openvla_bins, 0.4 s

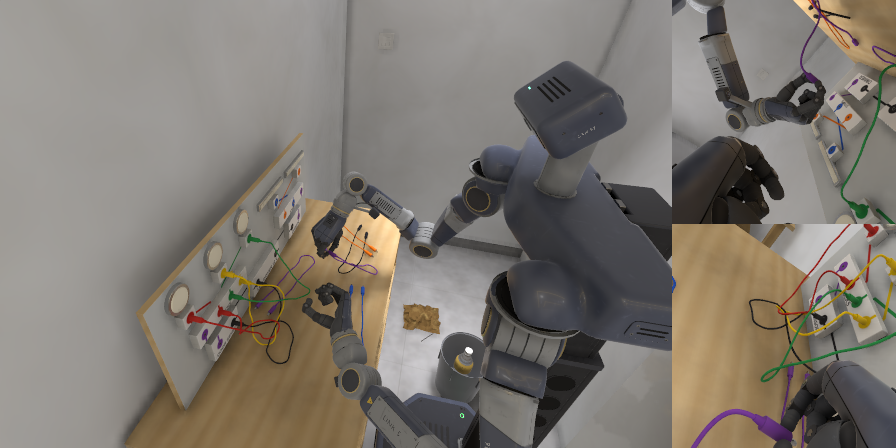R -25 95 1123, -9 76 64, -66 44 -61, 1, tips 17 35 106, 19 56 108, 6 45 63, -10 42 56, -22 41 51. L -62 165 862, -81 -49 31, -55 49 -68, 11, tips 18 -29 107, 18 -66 108, 6 -44 74, -10 -40 66, -22 -39 60. Base. Camera 878, 2 -80 -59

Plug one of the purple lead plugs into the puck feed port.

106 155 52 125 118 118 0 128 128 128 128 128 128 128 128 128 128 128 128 128 128 128 129 126 135 128 128 128 31 128 128 128 128 128 128 128 128 128 128 128 128 128 128 128 128 128 128
